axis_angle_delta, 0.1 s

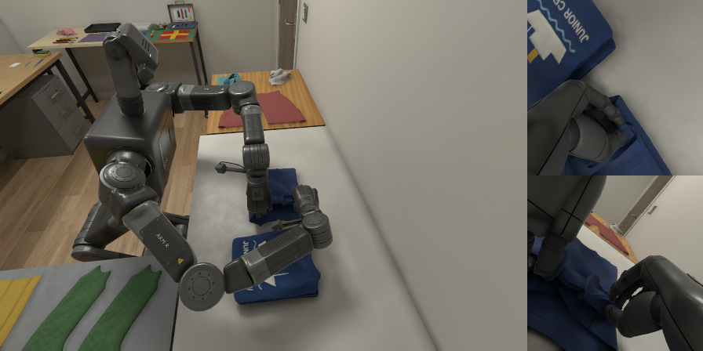R 536 -152 41, 0 50 -86, -1 86 50, 2, tips 15 41 122, 21 58 124, 4 59 125, -12 54 122, -28 57 110. L 392 -154 42, 0 50 -87, 0 87 50, 2, tips 15 -41 122, 21 -57 125, 4 -58 124, -12 -54 122, -28 -56 109. Base. Camera 403 -666 709, 3 70 -72, 100 -7 -2

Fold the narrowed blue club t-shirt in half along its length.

right position: -0.1 -0.3 0.1; rotation: -1.00 -0.01 0.00 2.8; gripper: 0.0; thumb: 0.1 0.5 -0.1; index: 0.0 -0.5 -0.2; middle: 0.0 -0.2 -0.1; ring: 0.0 0.0 0.0; little: 0.0 0.0 0.0
left position: 0.0 -0.2 0.1; rotation: -1.00 -0.01 0.00 2.8; gripper: 0.0; thumb: 0.1 -0.8 -0.3; index: 0.0 0.5 -0.2; middle: 0.0 0.2 -0.1; ring: 0.0 0.0 0.0; little: 0.0 0.0 0.0
base: 0.0 0.0 0.0
